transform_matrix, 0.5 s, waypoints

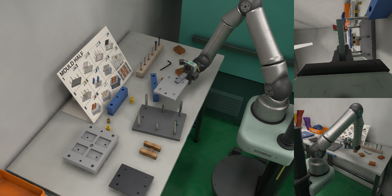R 477 100 1000, 29 96 -2, 1 -2 -100, 12. Base. Camera 158 1128 1991, 30 -63 -72, -91 -42 0
matrix: 0.956 0.007 0.292 0.477 -0.292 -0.019 0.956 0.100 0.013 -1.000 -0.016 1.000; gripper: 0.012
base: 0.000 0.000 0.000

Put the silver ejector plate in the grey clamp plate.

matrix: 0.997 0.021 0.079 0.485 -0.079 0.006 0.997 0.213 0.021 -1.000 0.008 0.967; gripper: 0.000
